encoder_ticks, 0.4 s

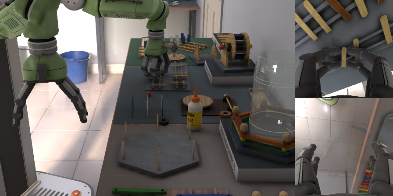R joints 30 -11 80 40 125 141 69, 461 -417 129, 0 0 -100, 89 45 0, 126, tips 18 -74 147, 18 74 147, -18 74 147, -18 -74 147. L joints 4 -23 85 27 35 -109 107, 485 228 10, 0 0 -100, -23 -97 0, 13, tips 18 14 130, 18 -15 130, -18 -14 130, -18 15 131. Torso joints 719. Base. Camera 951 -1079 503, -33 86 -39, 93 35 -1
2389,1923,2959,2508,3475,3649,2828,126,18,-74,147,18,74,147,-18,74,147,-18,-74,147,2096,1791,3011,2356,2443,813,3270,13,18,14,130,18,-15,130,-18,-14,130,-18,15,131,719,0,0,2048

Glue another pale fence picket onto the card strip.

2388,1923,2959,2508,3475,3649,2829,126,18,-74,147,18,74,147,-18,74,147,-18,-74,147,2098,1794,3008,2356,2443,815,3268,10,18,12,130,18,-13,130,-18,-12,130,-18,12,131,719,0,0,2048
